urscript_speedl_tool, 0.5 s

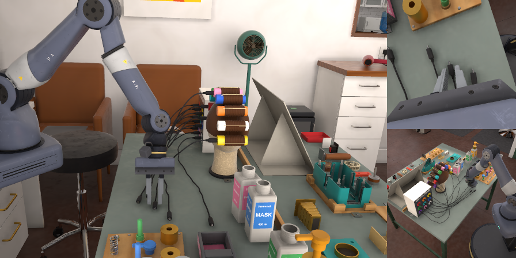R -92 523 899, 3 92 -39, -100 0 -7, 19. Base. Camera 545, 1 32 95, 100 -4 0

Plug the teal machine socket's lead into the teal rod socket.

speedl(in_tool([-0.003, 0.000, 0.009, -0.01, 0.00, 0.03]), a=5)
rq_move(255)
set_base([0.000, 0.000, 0.000])
